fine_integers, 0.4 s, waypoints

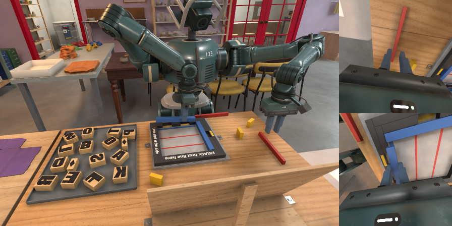R 301 -90 63, -1 -8 -100, 100 2 -1, 17. L 459 210 75, -1 0 -100, -5 -100 0, 22. Base. Camera 978 -230 482, -86 10 -50, 13 99 -2
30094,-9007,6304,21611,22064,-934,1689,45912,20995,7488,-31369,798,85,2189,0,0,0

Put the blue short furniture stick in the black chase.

30359,-8895,6075,21614,22066,-868,947,45900,20997,7488,-31368,799,81,2189,0,-2,-1
